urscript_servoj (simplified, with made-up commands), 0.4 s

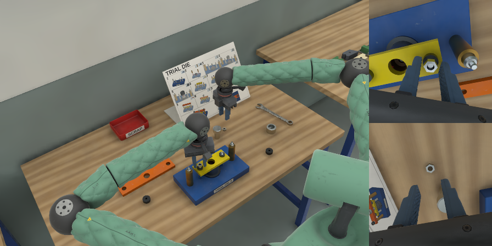R joints 109 34 -107 95 104 -82 -42, 821 -116 98, 0 0 -100, -98 -18 0, 32. L joints 98 46 -85 126 -80 95 -116, 596 122 121, 0 0 -100, 29 96 0, 27. Torso joints 497. Base. Camera -199 480 1147, 68 -27 -68, -42 -91 -7
right: servoj([1.8992, 0.6003, -1.8643, 1.6666, 1.8230, -1.4354, -0.7370])
right: rq_move(181)
left: servoj([1.7036, 0.8039, -1.4864, 2.2003, -1.3983, 1.6570, -2.0328])
left: rq_move(192)
set_torso([0.497])
set_base([0.000, 0.000, 0.0000])

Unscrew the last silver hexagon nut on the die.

left: servoj([1.6918, 0.8015, -1.4732, 2.1979, -1.4000, 1.6653, -2.4049])
left: rq_move(255)
set_base([0.000, 0.000, -0.0002])
